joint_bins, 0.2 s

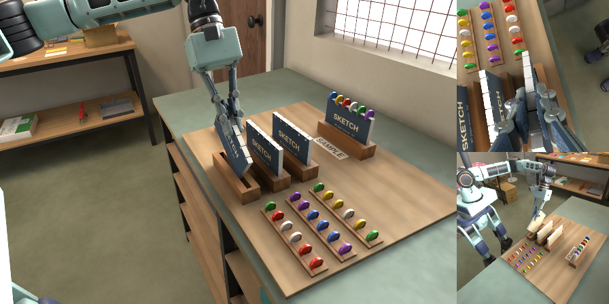R joints -66 91 -97 93 64 89 73, 508 61 163, -9 -46 -88, -98 20 0, 10. Torso joints 433. Base. Camera 212 -377 457, 45 70 -56, 81 -58 -7

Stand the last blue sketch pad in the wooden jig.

125 145 127 107 110 134 150 13 128 128 128 128
